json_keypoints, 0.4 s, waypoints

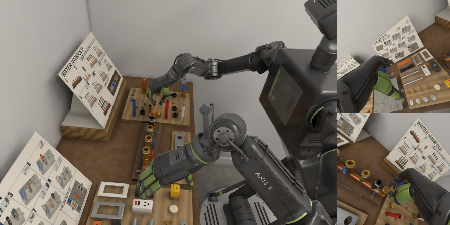R 512 -206 976, 1 -1 -100, 100 -10 1, 14, tips 15 33 124, 24 61 126, 6 61 125, -10 41 61, -21 40 55. L 519 300 1112, 0 0 -100, -100 0 0, 96, tips 15 12 123, 21 -106 124, 4 -106 125, -13 -107 122, -28 -104 102. Base. Camera 584 650 1635, -11 -76 -64, -99 8 8
{"right": {"points": [511.5, -205.4, 1095.9, 495.4, -204.6, 975.8, 528.9, -208.0, 976.0], "thumb": [15.4, 32.7, 123.7], "index": [23.9, 61.4, 125.5], "middle": [6.4, 61.2, 125.0], "ring": [-10.1, 41.1, 61.4], "little": [-21.5, 39.9, 55.1]}, "left": {"points": [519.5, 299.6, 1232.2, 461.2, 299.5, 1112.4, 577.2, 299.5, 1112.0], "thumb": [15.0, 12.0, 123.1], "index": [21.1, -105.6, 124.2], "middle": [4.0, -106.2, 125.3], "ring": [-12.6, -106.9, 121.5], "little": [-28.1, -104.4, 102.2]}, "base": [0.0, 0.0, 0.000]}

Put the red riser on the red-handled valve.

{"right": {"points": [464.3, -283.9, 1088.3, 440.3, -281.6, 968.2, 489.5, -287.8, 968.4], "thumb": [14.9, 24.8, 124.6], "index": [23.7, 69.1, 125.5], "middle": [6.7, 69.4, 125.6], "ring": [-10.2, 40.9, 64.5], "little": [-21.5, 39.7, 57.9]}, "left": {"points": [518.8, 298.3, 1233.0, 460.6, 298.3, 1113.0, 576.6, 298.3, 1112.9]}}
